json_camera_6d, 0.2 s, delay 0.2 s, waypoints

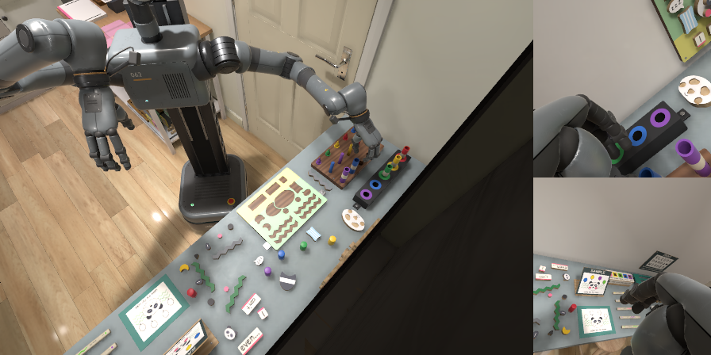R -331 -77 653, 3 53 85, 8 85 -53, 96, tips 17 -13 122, 29 106 123, 6 107 125, -18 107 121. L 345 -86 1010, 5 54 84, -68 -60 42, 28, tips 17 -25 123, 26 -69 125, 6 -69 125, -13 -40 66. Base. Camera 967, -3 -53 -85
{"right": {"position": [-0.331, -0.077, 0.653], "rotation": [0.996, -0.085, 0.021, 0.083, 0.847, -0.526], "gripper": 0.096, "thumb": [0.017, -0.013, 0.122], "index": [0.029, 0.106, 0.123], "middle": [0.006, 0.107, 0.125], "ring": [-0.018, 0.107, 0.121]}, "left": {"position": [0.345, -0.086, 1.010], "rotation": [-0.735, 0.591, -0.333, -0.677, -0.603, 0.423], "gripper": 0.028, "thumb": [0.017, -0.025, 0.123], "index": [0.026, -0.069, 0.125], "middle": [0.006, -0.069, 0.125], "ring": [-0.013, -0.040, 0.066]}, "base": [0.000, 0.000, 0.000]}

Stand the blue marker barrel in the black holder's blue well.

{"right": {"position": [-0.330, -0.077, 0.653], "rotation": [0.996, -0.085, 0.021, 0.083, 0.846, -0.526], "gripper": 0.096, "thumb": [0.017, -0.013, 0.122], "index": [0.029, 0.106, 0.124], "middle": [0.006, 0.107, 0.125], "ring": [-0.018, 0.107, 0.121]}, "left": {"position": [0.338, -0.061, 1.057], "rotation": [-0.746, 0.578, -0.331, -0.665, -0.619, 0.418], "gripper": 0.022, "thumb": [0.017, -0.027, 0.123], "index": [0.026, -0.066, 0.124], "middle": [0.006, -0.066, 0.124], "ring": [-0.013, -0.040, 0.066]}, "base": [0.000, 0.000, 0.000]}
